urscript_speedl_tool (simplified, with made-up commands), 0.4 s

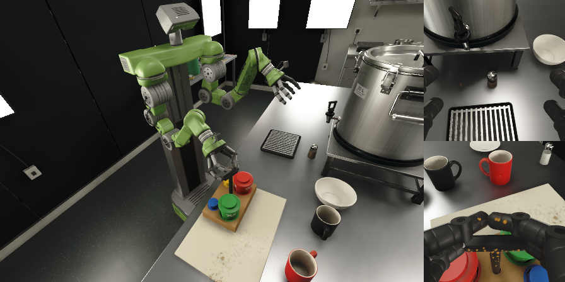R 29 539 511, 52 54 -66, -78 -1 -62, 0, tips 18 -12 139, 18 2 136, -18 39 146, -18 -40 146. L 355 413 875, 63 61 -47, -60 0 -80, 110, tips 18 63 147, 18 -63 147, -18 -63 147, -18 63 147. Base. Camera 751, -5 60 79, 100 8 0

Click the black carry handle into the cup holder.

right: speedl(in_tool([0.003, 0.000, 0.001, 0.00, -0.03, 0.00]), a=5)
right: rq_move(255)
right: set_thumb([0.000, 0.046, -0.027])
right: set_index([0.000, -0.059, -0.045])
right: set_middle([0.000, -0.049, -0.047])
right: set_ring([0.000, 0.051, -0.047])
left: speedl(in_tool([-0.001, 0.000, -0.004, 0.00, 0.00, 0.00]), a=5)
left: rq_move(32)
left: set_thumb([0.000, 0.000, 0.000])
left: set_index([0.000, 0.000, 0.000])
left: set_middle([0.000, 0.000, 0.000])
left: set_ring([0.000, 0.000, 0.000])
set_base([0.000, 0.000, 0.000])
